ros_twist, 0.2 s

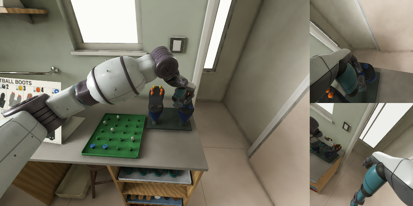R 469 -433 469, 0 0 -100, 100 0 0, 119, tips 21 -14 152, 30 130 154, 6 130 155. L 714 -103 164, 0 0 -100, -66 75 0, 3, tips 24 -40 133, 27 -72 136, 9 -55 81. Base. Head 3 36. Camera 243 5 514, 81 4 -59, 5 -100 0

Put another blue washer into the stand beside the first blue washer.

right_twist: {linear: {x: 0.000, y: 0.000, z: 0.000}, angular: {x: 0.00, y: 0.00, z: 0.00}}
right_gripper: {position: 0.119}
right_thumb: {thumb_x: 0.000, thumb_y: 0.000, thumb_z: 0.000}
right_index: {index_x: 0.000, index_y: 0.000, index_z: 0.000}
right_middle: {middle_x: 0.000, middle_y: 0.000, middle_z: 0.000}
left_twist: {linear: {x: 0.003, y: 0.003, z: -0.010}, angular: {x: 0.00, y: 0.00, z: 0.00}}
left_gripper: {position: 0.000}
left_thumb: {thumb_x: 0.000, thumb_y: 0.000, thumb_z: 0.000}
left_index: {index_x: 0.000, index_y: 0.000, index_z: 0.000}
left_middle: {middle_x: 0.000, middle_y: 0.000, middle_z: 0.000}
cmd_vel: {linear: {x: 0.000, y: 0.000}, angular: {z: 0.00}}
head: {pan: 0.00, tilt: 0.00}
